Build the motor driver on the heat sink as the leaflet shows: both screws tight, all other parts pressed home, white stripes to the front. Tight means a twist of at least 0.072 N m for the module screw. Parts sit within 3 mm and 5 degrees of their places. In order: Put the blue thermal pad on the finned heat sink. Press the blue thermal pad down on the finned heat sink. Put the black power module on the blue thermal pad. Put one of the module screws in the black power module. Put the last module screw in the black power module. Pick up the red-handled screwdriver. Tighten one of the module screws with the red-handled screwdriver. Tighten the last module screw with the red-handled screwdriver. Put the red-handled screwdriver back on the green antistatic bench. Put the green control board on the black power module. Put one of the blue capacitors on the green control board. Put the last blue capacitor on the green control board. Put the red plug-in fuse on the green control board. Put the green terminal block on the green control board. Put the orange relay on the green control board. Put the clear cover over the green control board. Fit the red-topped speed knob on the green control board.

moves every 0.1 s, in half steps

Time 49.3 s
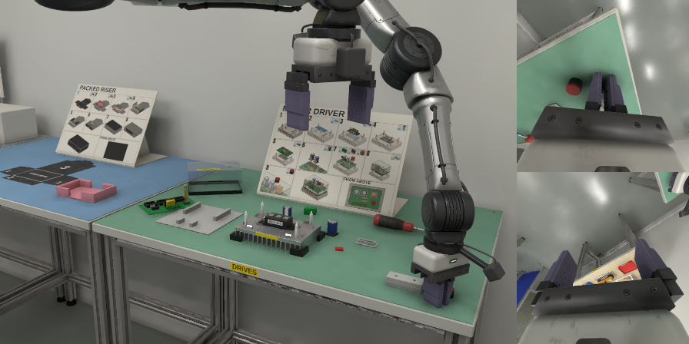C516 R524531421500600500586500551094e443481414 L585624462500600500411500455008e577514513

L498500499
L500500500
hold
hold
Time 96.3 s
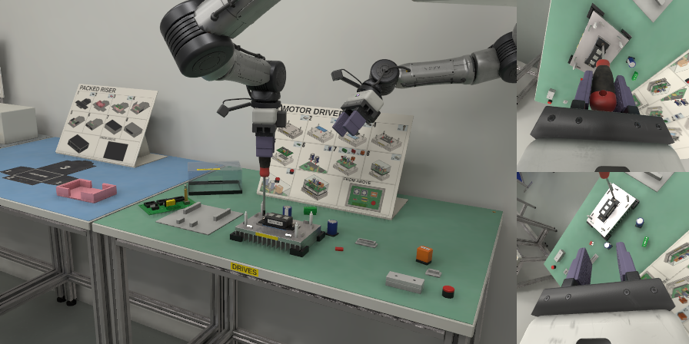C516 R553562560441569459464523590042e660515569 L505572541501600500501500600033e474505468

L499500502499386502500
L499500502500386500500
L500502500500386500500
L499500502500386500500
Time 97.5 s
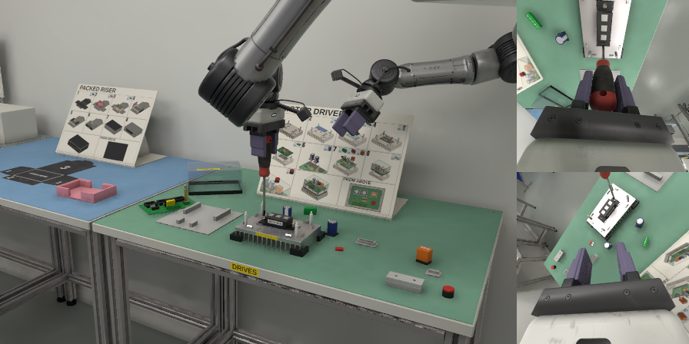C516 R553562560441569459464523590042e660515569 L504573542501600500448500415033e492525461

L501504498499394502500
L500508500499434502500
L500512500500486500500
L498508499500546500500
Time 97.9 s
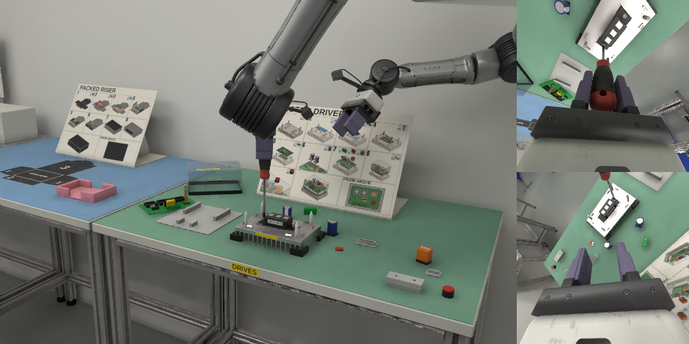C516 R553562560441569459464523590042e660515569 L504574541500600500494500400033e499529460

L499506502502594501500e455470505
L501504503502614501500
L501504503502616501500
L504504501502616501500
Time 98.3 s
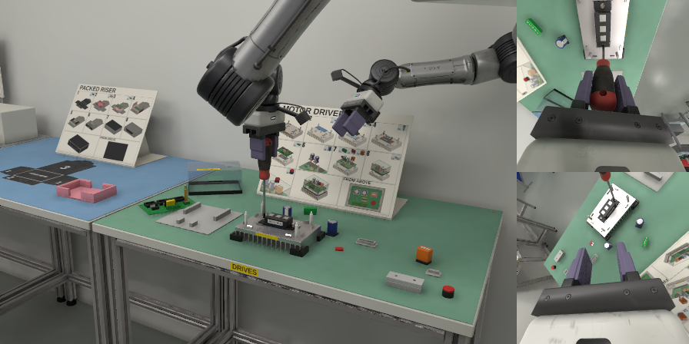C516 R553562560441569459464523590042e660515569 L504574542500600500426500433033e489523461

L502504501502618501500
L502504501500618500500
L503504499500618500500
L503504499502618501500
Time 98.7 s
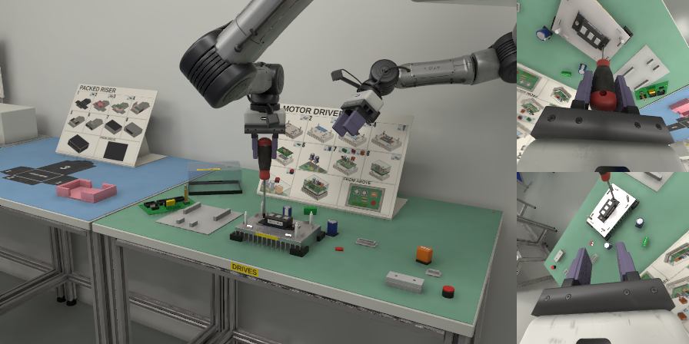C516 R553562560441569459464523590042e660515569 L504574542501600499401501514033e482516464

L501504496502618501500
L501504498502616501500
L501504498500616500500
L501504498502618501500
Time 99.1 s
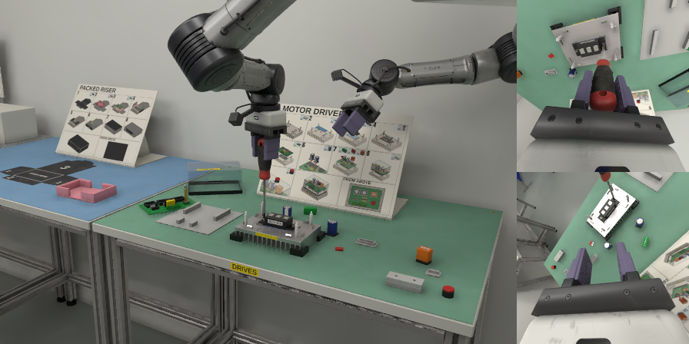C516 R553562560441569459464523590042e660515569 L505574541501600499448501585033e477509467

L501504498502618501500
L501504498502616501500e480468517
L499504497502616501500
L499504497502618501500
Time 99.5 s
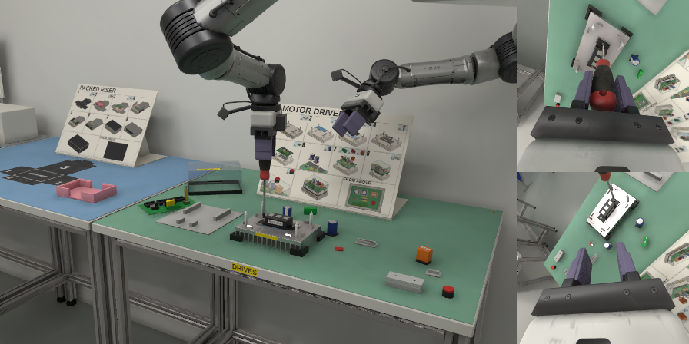C516 R553562560441569459464523590042e660515569 L505574541501600499532501595033e473503470

L499504497502618501500
L498504499502616501500
L498504499502616501500
L498504499502618501500
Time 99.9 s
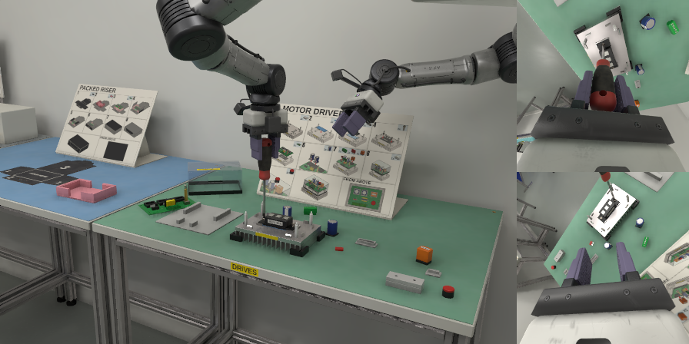C516 R553562560441569459464523590042e660515569 L504574541501600498594500535033e471497474

L498504499502610501500
L498504499502568501500
L500504500502524501500
hold
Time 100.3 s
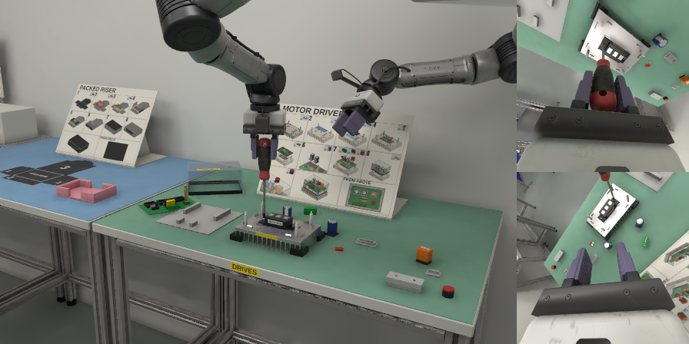C516 R553562560441569459464523590042e660515569 L504574541500600499599500484033e469494476

hold
L500498500502492501500
L500492500502478501500
L500488500502442501500
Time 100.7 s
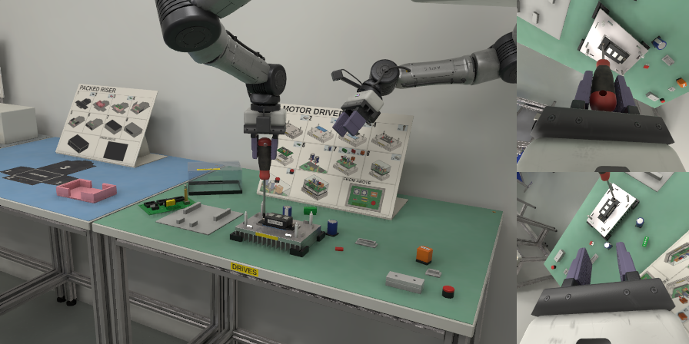C516 R553562560441569459464523590042e660515569 L504574541500600499600500491033e469494475

L500492500500406500500
L502498501500390500500
L502500501499386502500e509520490
L502500501499386502500
